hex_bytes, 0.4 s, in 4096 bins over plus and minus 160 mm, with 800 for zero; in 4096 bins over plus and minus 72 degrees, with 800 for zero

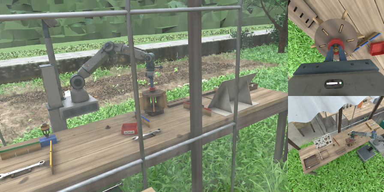R 28 422 1660, 0 100 1, -14 1 -99, 16. Base. Camera 1464, -3 29 96, 100 9 0

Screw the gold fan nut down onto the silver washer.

8007FC7F480080080BBA1800800800
